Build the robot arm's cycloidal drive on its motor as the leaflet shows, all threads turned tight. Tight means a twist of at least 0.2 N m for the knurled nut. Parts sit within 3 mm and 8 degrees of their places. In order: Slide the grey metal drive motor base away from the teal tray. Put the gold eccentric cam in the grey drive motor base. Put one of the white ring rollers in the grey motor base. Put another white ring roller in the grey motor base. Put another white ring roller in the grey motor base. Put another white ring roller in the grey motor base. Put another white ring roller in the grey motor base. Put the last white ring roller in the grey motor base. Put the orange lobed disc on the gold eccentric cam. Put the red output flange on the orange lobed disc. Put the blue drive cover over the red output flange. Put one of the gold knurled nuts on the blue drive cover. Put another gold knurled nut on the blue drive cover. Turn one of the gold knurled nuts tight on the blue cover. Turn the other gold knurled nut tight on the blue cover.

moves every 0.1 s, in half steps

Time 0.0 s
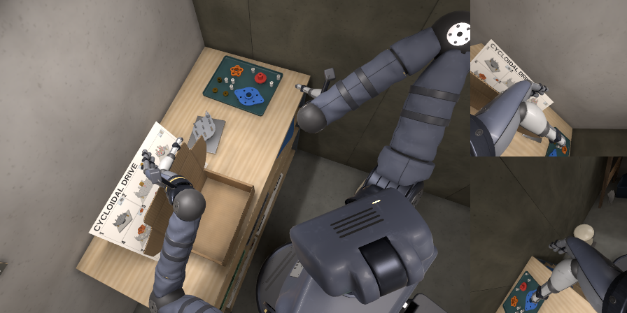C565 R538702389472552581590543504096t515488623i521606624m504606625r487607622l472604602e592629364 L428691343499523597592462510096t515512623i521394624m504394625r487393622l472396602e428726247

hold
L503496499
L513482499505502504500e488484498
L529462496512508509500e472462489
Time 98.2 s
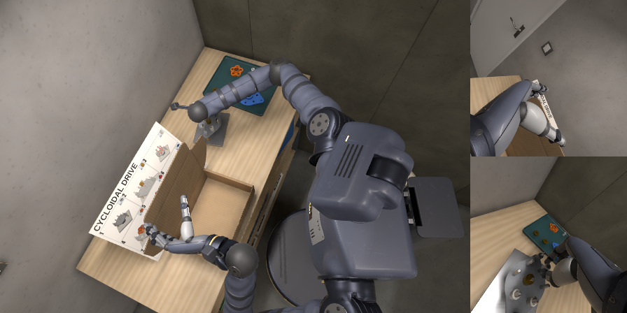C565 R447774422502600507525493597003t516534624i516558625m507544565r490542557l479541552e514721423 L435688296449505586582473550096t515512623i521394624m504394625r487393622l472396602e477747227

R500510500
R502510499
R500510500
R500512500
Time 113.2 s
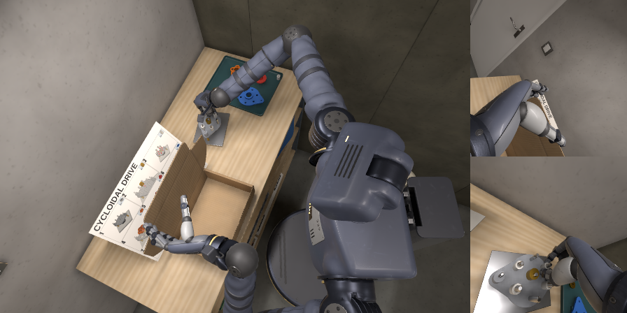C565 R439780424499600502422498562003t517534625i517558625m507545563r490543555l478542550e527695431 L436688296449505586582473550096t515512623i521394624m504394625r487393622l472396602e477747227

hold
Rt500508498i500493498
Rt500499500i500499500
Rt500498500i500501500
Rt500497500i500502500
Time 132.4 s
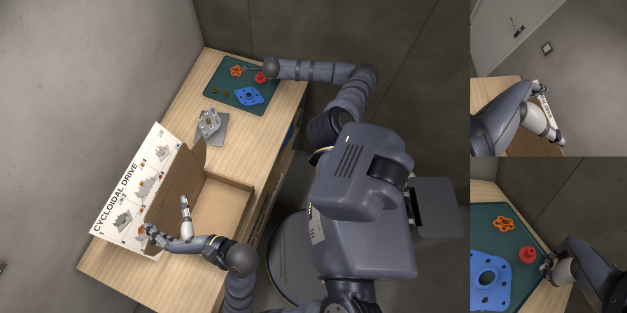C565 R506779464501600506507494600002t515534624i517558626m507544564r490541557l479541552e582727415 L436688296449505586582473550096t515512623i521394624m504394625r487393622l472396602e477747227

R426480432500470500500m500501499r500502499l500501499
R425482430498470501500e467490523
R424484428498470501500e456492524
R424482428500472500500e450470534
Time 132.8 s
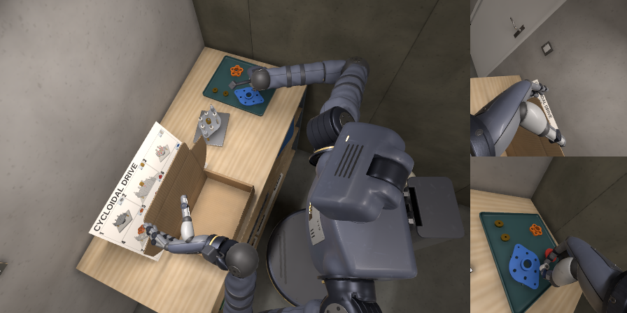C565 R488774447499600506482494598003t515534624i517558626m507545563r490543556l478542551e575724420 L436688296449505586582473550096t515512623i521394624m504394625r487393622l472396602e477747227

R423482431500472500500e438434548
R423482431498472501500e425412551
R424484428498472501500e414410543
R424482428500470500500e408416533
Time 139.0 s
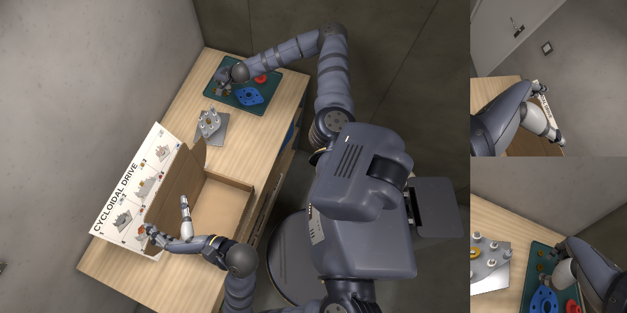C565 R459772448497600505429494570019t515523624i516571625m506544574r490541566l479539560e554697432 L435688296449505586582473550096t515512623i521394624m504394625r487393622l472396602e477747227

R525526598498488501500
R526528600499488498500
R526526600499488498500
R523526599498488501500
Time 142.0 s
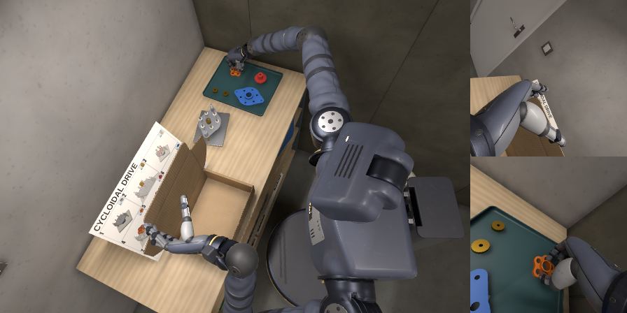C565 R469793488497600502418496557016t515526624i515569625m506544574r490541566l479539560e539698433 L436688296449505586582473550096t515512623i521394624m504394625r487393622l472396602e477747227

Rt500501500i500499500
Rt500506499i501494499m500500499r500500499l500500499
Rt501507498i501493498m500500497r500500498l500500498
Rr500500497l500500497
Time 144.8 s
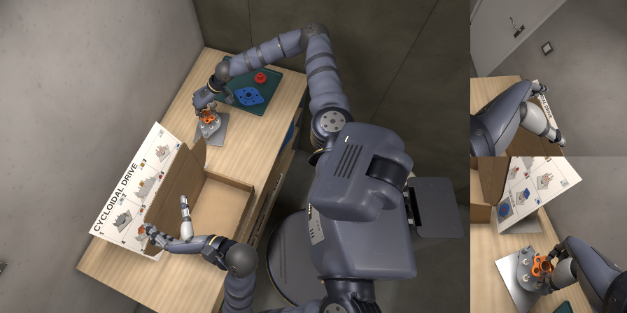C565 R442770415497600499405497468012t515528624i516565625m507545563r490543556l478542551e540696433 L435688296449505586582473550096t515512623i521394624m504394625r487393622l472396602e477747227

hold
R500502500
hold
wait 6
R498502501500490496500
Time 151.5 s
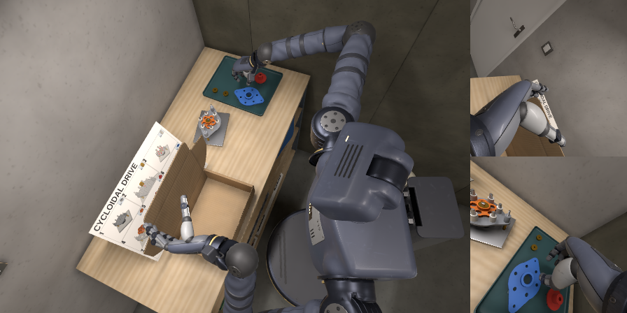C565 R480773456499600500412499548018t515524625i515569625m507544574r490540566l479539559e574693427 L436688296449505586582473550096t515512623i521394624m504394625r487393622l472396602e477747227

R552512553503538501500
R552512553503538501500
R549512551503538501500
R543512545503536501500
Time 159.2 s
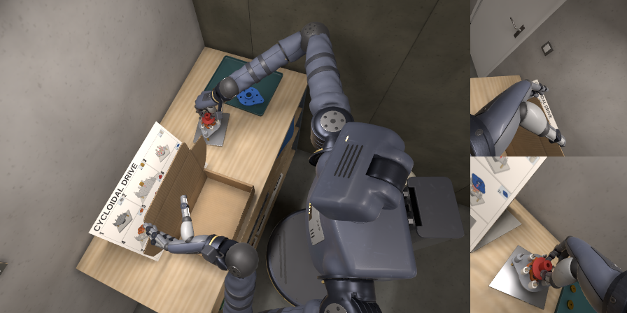C565 R442771415495600500403495522009t515531624i515564625m507545563r490543556l478541551e540696433 L435688296449505586582473550096t515512623i521394624m504394625r487393622l472396602e477747227

R499504498
R499506498
R500510500
R501510502
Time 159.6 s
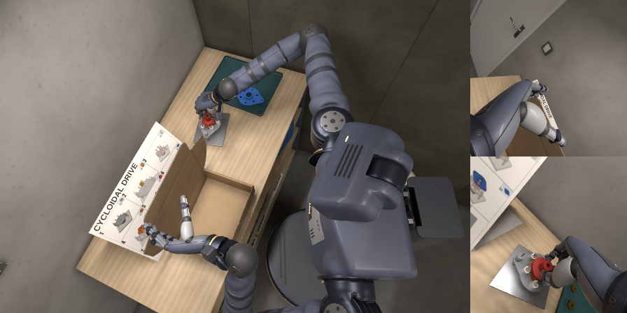C565 R442773415496600500402496521009t515531624i515564625m507545563r490543556l478541551e539696433 L435688296449505586582473550096t515512623i521394624m504394625r487393622l472396602e477747227

R500508500
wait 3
Rt501507498i501493498
Rt500501500i500499500
Rt500498500i500502500
Rt500497500i500503500
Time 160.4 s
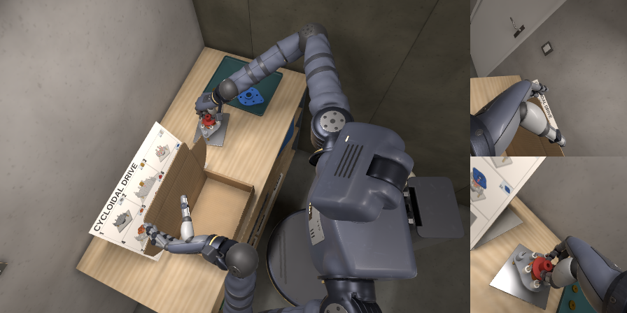C565 R442774415496600500402496521011t515530625i515565625m507545563r490543556l478541551e539696433 L436688296449505586582473550096t515512623i521394624m504394625r487393622l472396602e477747227

Rt500497500i500503500
hold
Rt500497500m500499504r500499502l500499502
R500500500m500498507r500500504l500499503
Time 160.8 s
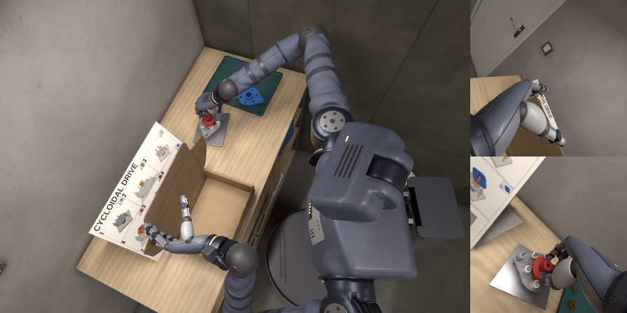C565 R442774415496600500402496521015t515526624i515568625m507544565r490543557l478541552e539696433 L435688296449505586582473550096t515512623i521394624m504394625r487393622l472396602e477747227

R504486503m499498508r500499504l501497504
R509460509i500501500m499500503r500497504l501499505
R519454517500510500500m500500502r500497504l500500503
R530470525500526500500m500500502r500498504l500500503
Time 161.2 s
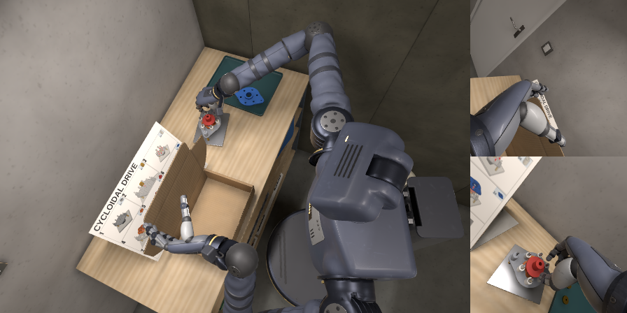C565 R445767417496600501404496527016t515525624i515569625m506543570r490540562l478540557e543695433 L435688296449505586582473550096t515512623i521394624m504394625r487393622l472396602e477747227

R538488532500536500500t500493500i500507500m500499503r500500502
R539500533500538500500m500500502r500500502
R543508540500536500500m500501502r500500502l501500501e533506498 Le500498500
R552516549501534497500m500501502
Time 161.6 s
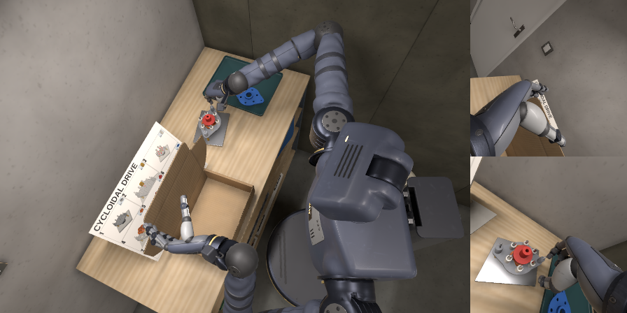C565 R454767426496600502415496552026t514519624i515576625m506543573r490540565l479539559e551695432 L435688296449505586582473550096t515512623i521394624m504394625r487393622l472396602e477747227

R554518548499534498500r500501501
R550520541500536500500
R541520537500538500500
R542522539501538497500
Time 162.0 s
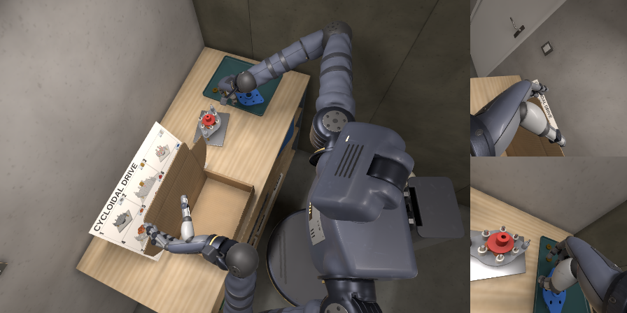C565 R464772435497600502432497573027t514518624i515576625m506543574r490540566l479539559e557696432 L436688296449505586582473550096t515512623i521394624m504394625r487393622l472396602e477747226

R546524541501538497500
R548524542502538499500
R549522544500538500500
R548522542500536500500
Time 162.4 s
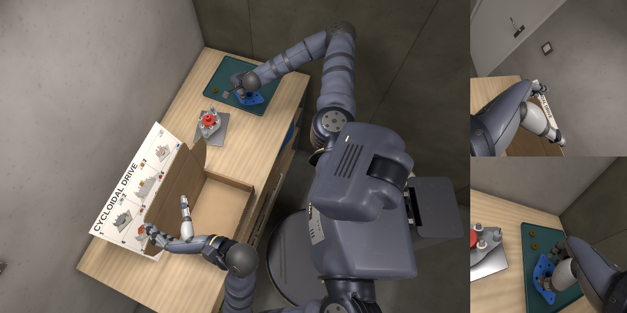C565 R474776443498600503452497588027t514518624i515576625m506543574r490540566l479539559e560695431 L436688296449505586582473550096t515512623i521394624m504394625r487393622l472396602e477747226

R542522539502536499500
R536522532502534499500e497504499
R527524524499526498500e496508500
R519528517
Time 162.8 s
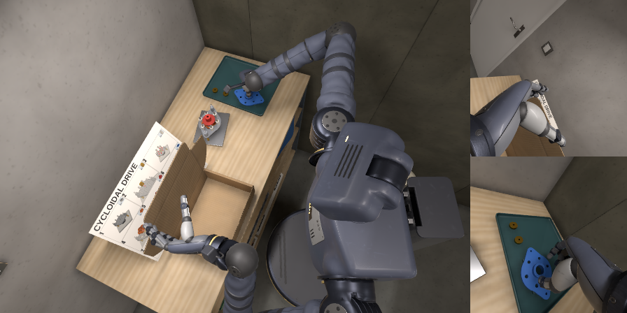C565 R481781450499600503475497597027t514518624i515576625m506543574r490540566l479539559e560696431 L435688296449505586582473550096t515512623i521394624m504394625r487393622l472396602e477747227

R510524510500504500500
hold
R502502499
hold
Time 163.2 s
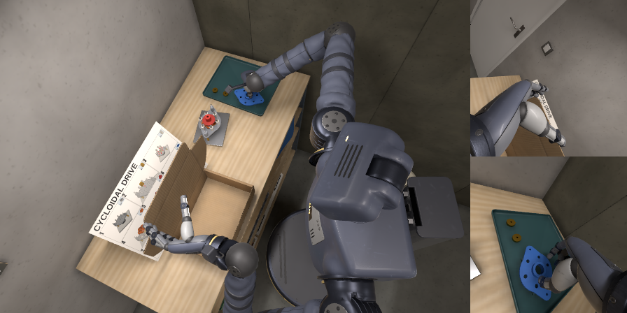C565 R483784451499600503476497597027t514518624i515576625m506543574r490540566l479539559e559696431 L435688296449505586582473550096t515512623i521394624m504394625r487393622l472396602e476747227

hold
R500500500
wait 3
Re505508497
Re511520496
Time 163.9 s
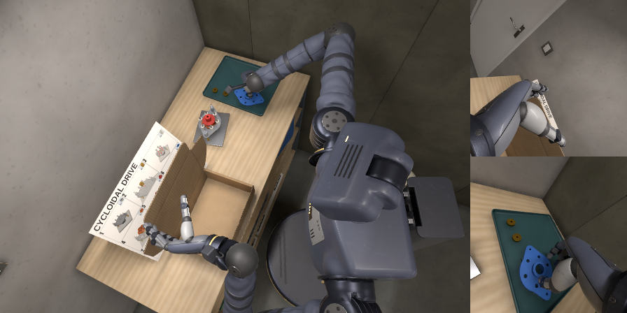C565 R483784451500600503476497597027t514518624i515576625m506543574r490540566l479539559e560697431 L435688296449505586582473550096t515512623i521394624m504394625r487393622l472396602e477747227

Re513526495
Re513526495
Re515526494
Re518532492
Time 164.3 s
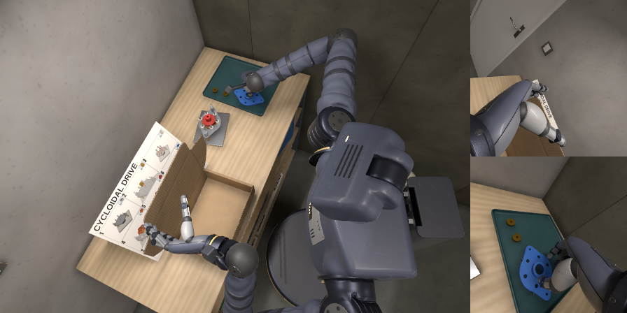C565 R483784451500600503476497597027t514518624i515576625m506543574r490540566l479539559e563702430 L435688296449505586582473550096t515512623i521394624m504394625r487393622l472396602e477747227

Re517538490
Re517542489
Re517546486
Re515552482
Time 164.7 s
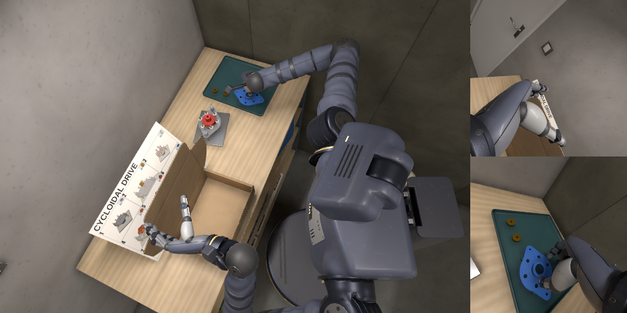C565 R483784451499600503476497597027t514518624i515576625m506543574r490540566l479539559e566711428 L435688296449505586582473550096t515512623i521394624m504394625r487393622l472396602e477747227

Re514546483
Re508528489
hold
hold
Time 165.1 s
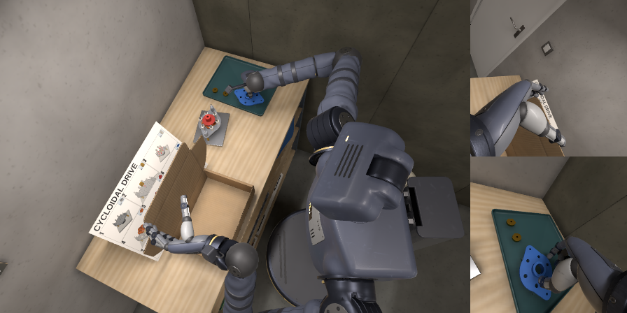C565 R483784451500600503476497597027t514518624i515576625m506543574r490540566l479539559e568718425 L435688296449505586582473550096t515512623i521394624m504394625r487393622l472396602e477747227

R500518500e482460517
R500534500e465432528
R502538499e461440524
R500530500e468458516
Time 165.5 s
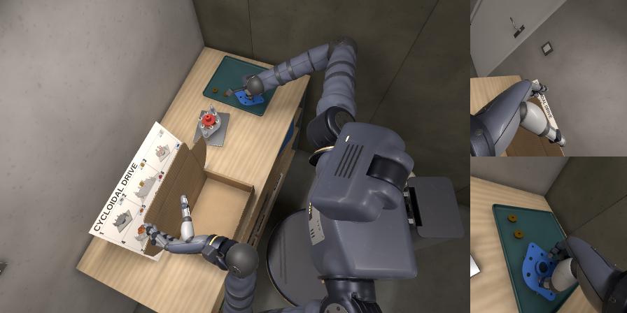C565 R483790451499600503476497597027t514518624i515576625m506543574r490540566l479539559e563708429 L435688296449505586582473550096t515512623i521394624m504394625r487393622l472396602e477747227

R500516500e475476509
hold
Rt501500500
hold
Rt501499500
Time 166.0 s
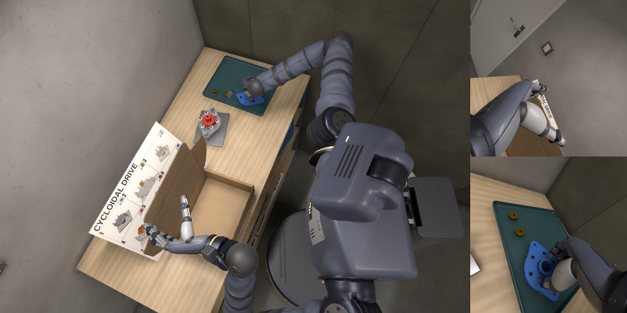C565 R483792451499600503476497597027t515518624i515576625m506543574r490540566l479539559e560705430 L436688296449505586582473550096t515512623i521394624m504394625r487393622l472396602e477747227

hold
Rt500505500i500495500
hold
R500502500i500495500e497492502
Rt500504500i500495500e497492502
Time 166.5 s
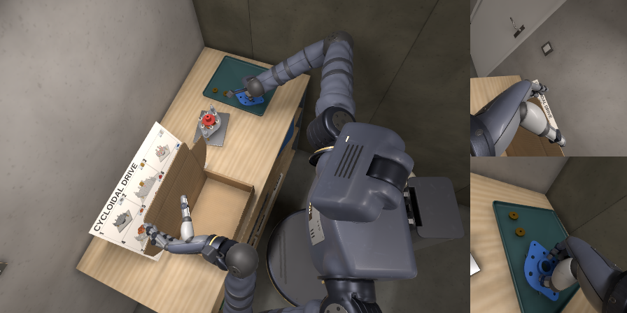C565 R483792451499600503476497597022t515521624i515572625m506543574r490540566l479539559e560704430 L436688296449505586582473550096t515512623i521394624m504394625r487393622l472396602e477747227

Rt500504500i500500499
hold
Rt500501500i500497500
Rt501508499i501489499m500500499r500500499l500500499
Rt501515496i502482496m500500497r500500497l500500497
Rt502520495i503478494
Rm500500497r500500497
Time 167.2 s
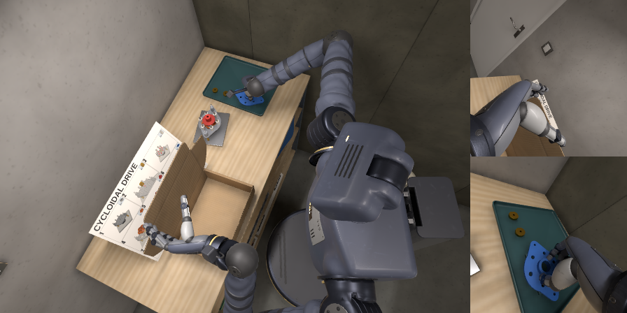C565 R483792451499600503476497597018t515524624i515570625m506543572r490540563l479539557e559704431 L436688296449505586582473550096t515512623i521394624m504394625r487393622l472396602e477747226

Rt502520494m500500497r500500497l501501498e495490503
Rm500500497l501501498
Rm500500497r500500497l501501498
Rt502520495m500500497r500500497l500500498e492492502
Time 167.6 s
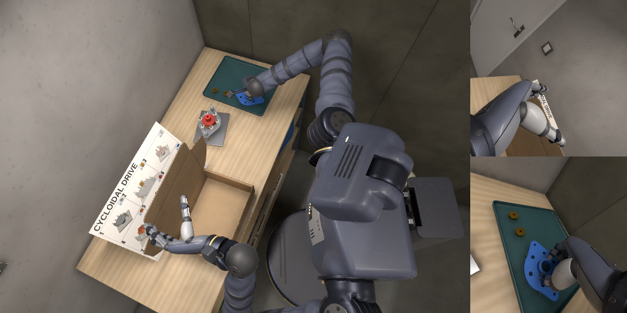C565 R483792451499600503476497597018t515524624i515570625m507543568r490540560l479540555e559703431 L435688296449505586582473550096t515512623i521394624m504394625r487393622l472396602e477747227

hold
R498490497500498500500m500500497r500501497l500500498e498492501
R493470492500494500500e511492499
R486458487500486500500e517490497
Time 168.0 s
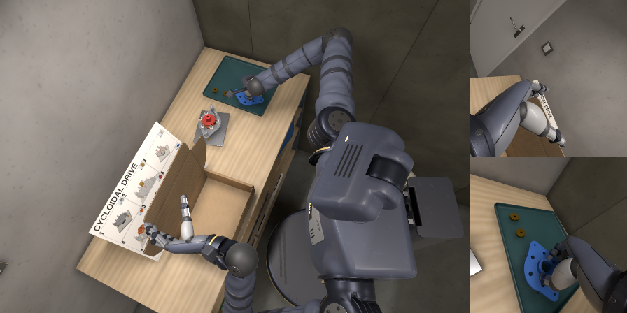C565 R482789451499600503474497597018t515524624i515570625m507543565r490541557l479540552e559701431 L435688296449505586582473550096t515512623i521394624m504394625r487393622l472396602e477747227

R481458483500474500500m500501498r499501499l500501499e517488498
R477464479500466500500
R473466476500464500500
R470466475501462502500m500501499r500502499l500501499
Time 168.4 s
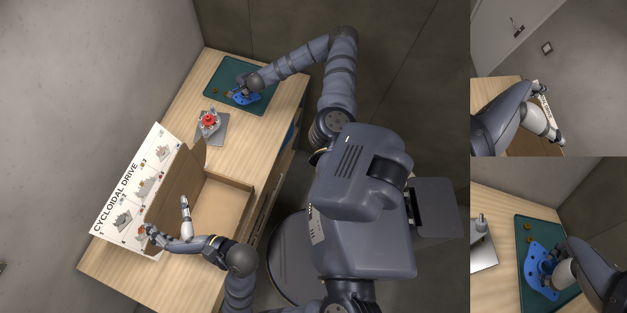C565 R478781446499600503453497588019t515524624i515570625m507544563r490542556l478541551e563699430 L436688296449505586582473550096t515512623i521394624m504394625r487393622l472396602e476747227

R472468474501462502500
R472468474500464500500
R472468474500464500500
R469470474500462500500
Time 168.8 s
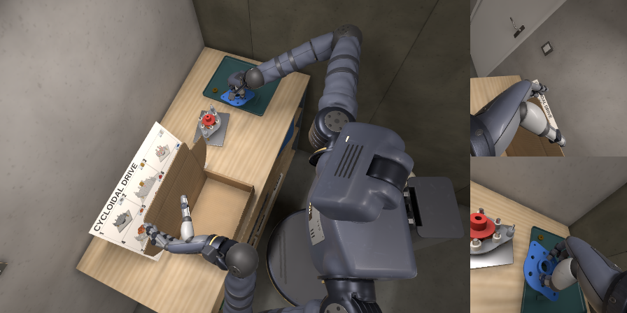C565 R471774441498600503431497572019t515524624i515570625m507545562r490543556l478542551e565698430 L436688296449505586582473550096t515512623i521394624m504394625r487393622l472396602e476747227

R469472474500462500500
R469474474500464500500
R470478471498464501500
R471480473498462501500
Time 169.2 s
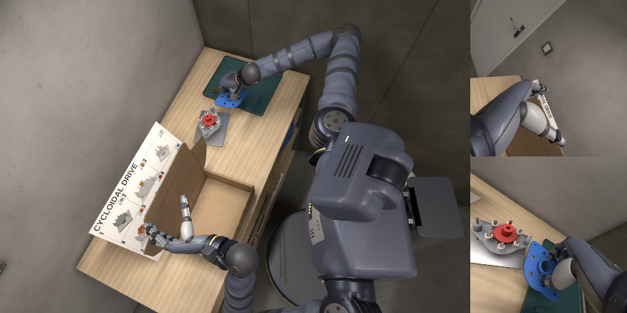C565 R465769435497600502414497550019t515524624i515570625m507545562r490543556l478542551e564697430 L435688296449505586582473550096t515512623i521394624m504394625r487393622l472396602e476747227

R473484476500462500500
R473488476500464500500
R473490476500464500500
R471490477500464500500
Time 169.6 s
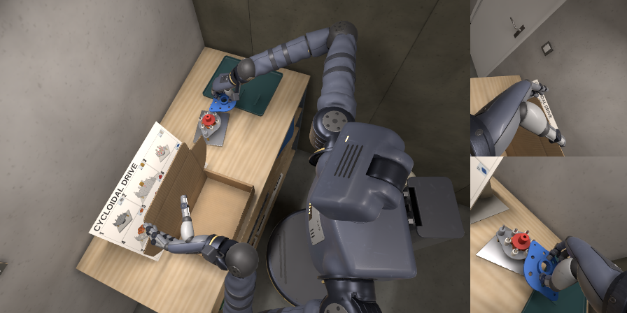C565 R459766430497600501404497528019t515524624i515570625m507545562r490543556l478542551e560695431 L436688296449505586582473550096t515512623i521394624m504394625r487393622l472396602e476747227

R471492477500464500500
R472494474500462500500
R472494474500462500500
R472494474500462500500
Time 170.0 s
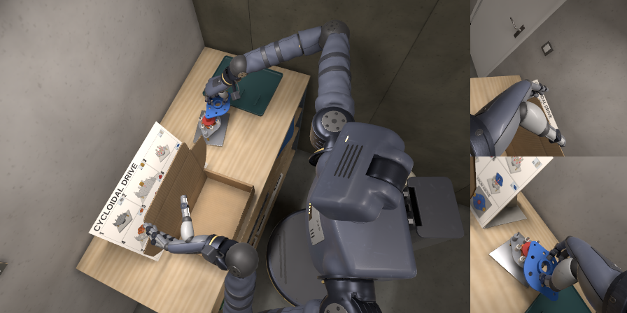C565 R452765424497600500400497497019t515524624i515570625m507545562r490543556l478542551e554695432 L435688296449505586582473550096t515512623i521394624m504394625r487393622l472396602e476747227

R472496474500464500500
R472496474500464500500
R472494474500462500500
R476496477498464501500
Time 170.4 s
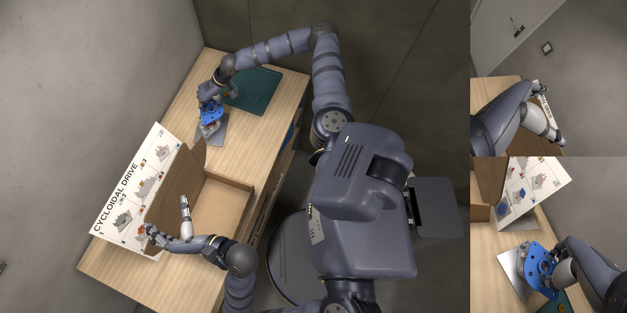C565 R447764419498600500404498473019t515524624i515570625m507545562r490543556l478542551e546695433 L435688296449505586582473550096t515512623i521394624m504394625r487393622l472396602e476747227

R480498481498466501500
R485506485500474500500
R487516489500486500500
R491516491
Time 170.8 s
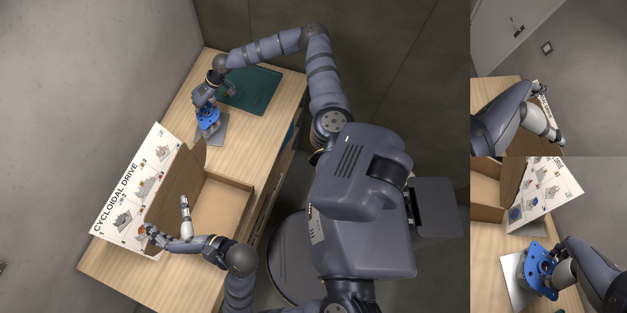C565 R443765416498600498412497453019t515524624i515570625m507545562r490543556l478542551e539696433 L435688296449505586582473550096t515512623i521394624m504394625r487393622l472396602e476747227

R495508496
hold
hold
hold
R500500500
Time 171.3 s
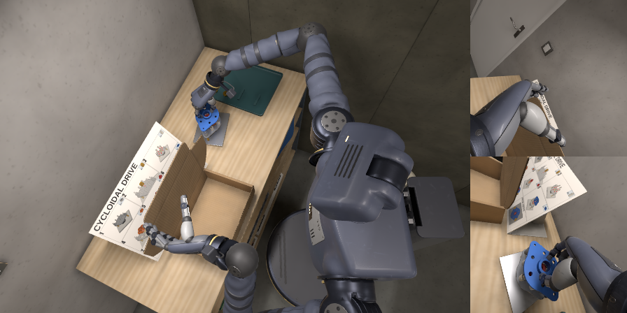C565 R442767415498600498412497452019t515524624i515570625m507545562r490543556l478542551e538696433 L435688296449505586582473550096t515512623i521394624m504394625r487393622l472396602e476747227

hold
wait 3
R500500500500498500500
R500502500502496499500
hold
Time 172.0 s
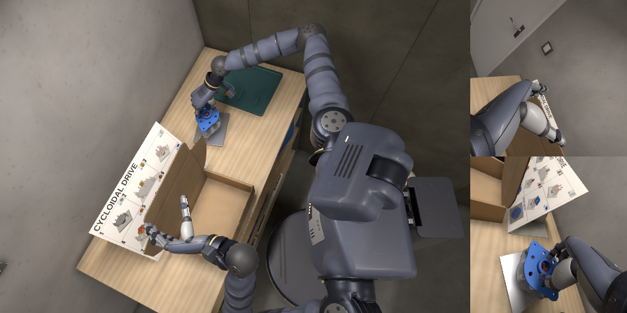C565 R442767415498600499413498451019t515524624i515570625m507545562r490543556l478542551e538696433 L435688296449505586582473550096t515512623i521394624m504394625r487393622l472396602e476747227

hold
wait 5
R502502499
R502506499498500501500
R502508499
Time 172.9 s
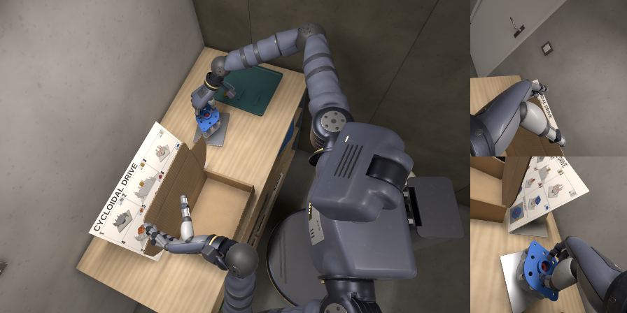C565 R442768415498600499413497451019t515524624i515570625m507545562r490543556l478542551e538696433 L435688296449505586582473550096t515512623i521394624m504394625r487393622l472396602e476747227

R500508500
R499510498
R499510498
R500510500
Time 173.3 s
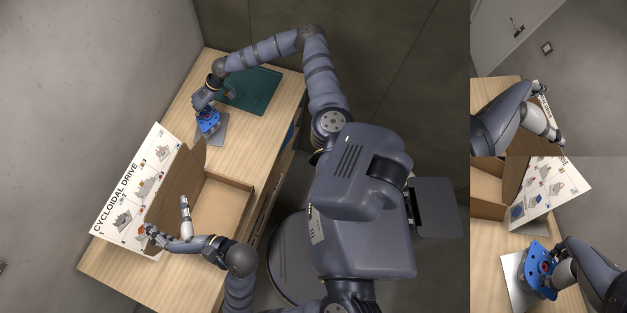C565 R442770415498600498413497451019t515524624i515570625m507545562r490543556l478542551e537696433 L435688296449505586582473550096t515512623i521394624m504394625r487393622l472396602e476747227

R500510500
R502510499
R502510499
R500510500
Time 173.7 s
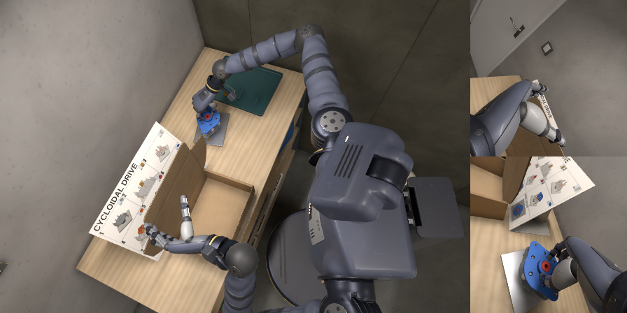C565 R442772415498600498413497451019t515524624i515570625m507545562r490543556l478542551e537696433 L435688296449505586582473550096t515512623i521394624m504394625r487393622l472396602e476747227

R500510500
R500508500
hold
hold
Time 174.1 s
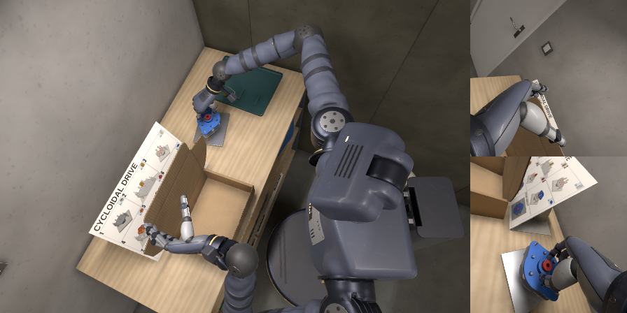C565 R442774415498600498413497451021t515523624i515571625m507545562r490543556l478542551e536697433 L436688296449505586582473550096t515512623i521394624m504394625r487393622l472396602e476747227

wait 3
Rt501510498i501490498
Rt501500500i500499500
Rt500498500i500501500
Rt500497500i500503500
Rt500497500i500504500
Rt500497500
Ri500501500
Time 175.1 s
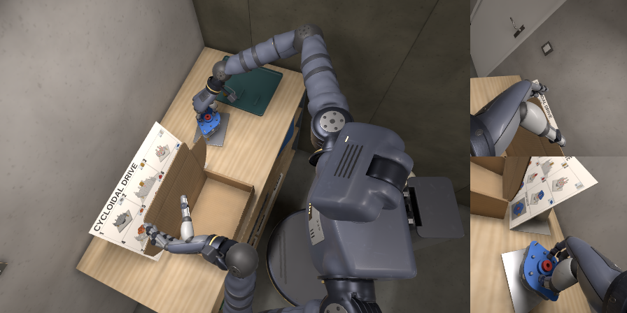C565 R442774415498600498413497451026t515520624i515575625m507545562r490543556l478542551e536697433 L435688296449505586582473550096t515512623i521394624m504394625r487393622l472396602e476747227

Rt500498500
R502486503t500498500
R505458513500502500500
R515452540500506500500m500499503r500498502l500499502
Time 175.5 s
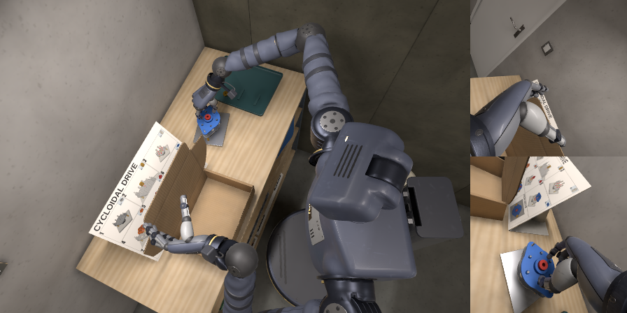C565 R442768417498600498412497452027t515518624i515574625m507545562r490543556l478542551e538696433 L435688296449505586582473550096t515512623i521394624m504394625r487393622l472396602e476747227

R527474574500512500500i500501500m500498507r500499504l500499503
R535500597498514501500t500505500i500495500m500499511r500497510l501497509
R537516603498514501500
R534532598500512500500t500505500
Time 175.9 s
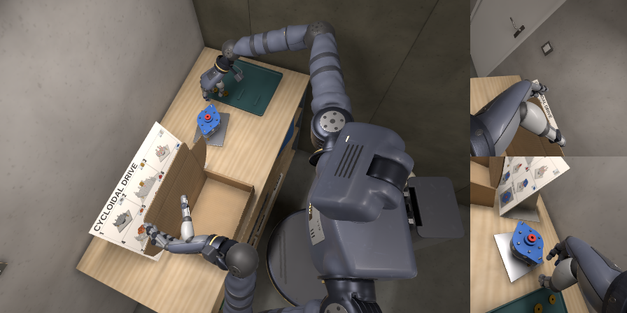C565 R450769438497600498408496461021t515522624i515570625m507544573r490540565l479539559e544695433 L436688296449505586582473550096t515512623i521394624m504394625r487393622l472396602e476747227

R532550590501512502500t500502500
R528562580501512502500t501508499i501492498m500500499r500500499l500501499
R526566572500512500500t500501500i500497500m500500501r500501500l500501500
R521560555502508499500t500507498i500492498m500500499r500500499l500500499
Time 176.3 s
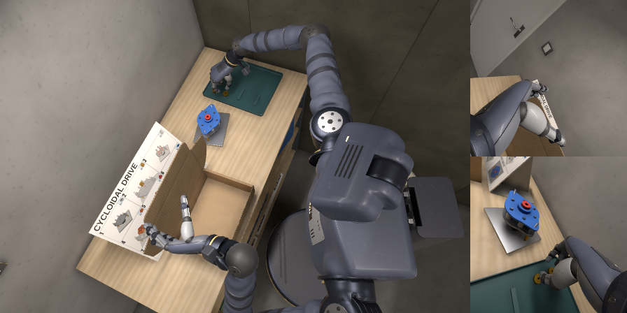C565 R456782454496600498405496469014t516526624i516565625m507544574r490540565l479540559e541697433 L436688296449505586582473550096t515512623i521394624m504394625r487393622l472396602e476747227

R512548530503504501500t499497501i499504501m500500501r500500501l500500501
R504530511
R502512503
R501502502500500500500t500499500
